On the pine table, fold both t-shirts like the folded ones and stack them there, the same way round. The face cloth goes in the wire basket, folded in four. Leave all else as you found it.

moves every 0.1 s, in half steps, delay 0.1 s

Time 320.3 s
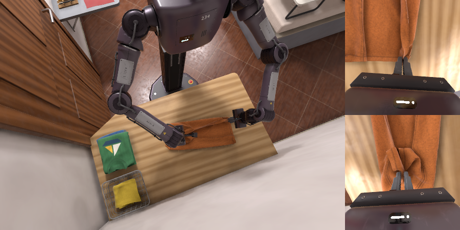C575 R514779293520596520514517403016e443677312 L589782316475596513486483597004e616684373

hold
hold
hold
R501498494 L499500496
R502498489 L499502488
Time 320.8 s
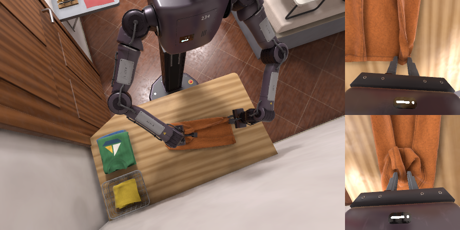C575 R514779293520596520514518403025e443677312 L589782316475596513486483597027e616684373

R502498482496500501500 L502502482497500499500
R502498474493500500500 L503500476492500498500
R503498472492500498500 L504500473490500499500
R504498473489500498500 L504498473490500499500
R503494476490500499500 L502494474491500497500
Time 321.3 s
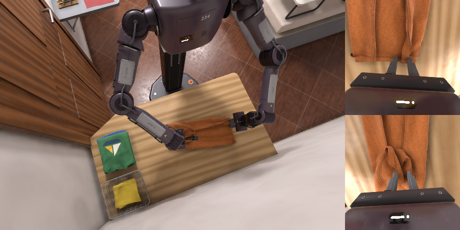C575 R515779286521597515514512402025e445677311 L590783309475597508486488598027e614684370

R503488479490500499500 L503488479491500497500
R502474482490500499500 L501470483490500499500
R501464487492500498500 L502458489492500498500
R499472496 L502470496494500499500
hold
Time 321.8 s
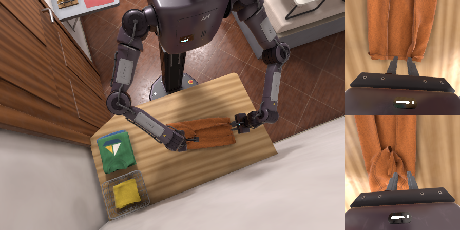C575 R516773280522597507514504401025e443674311 L591777304478597501486496599027e617682371

hold
L498498501
hold
R499498503 L498496504
R499486503e508484497 L498486504e494484492
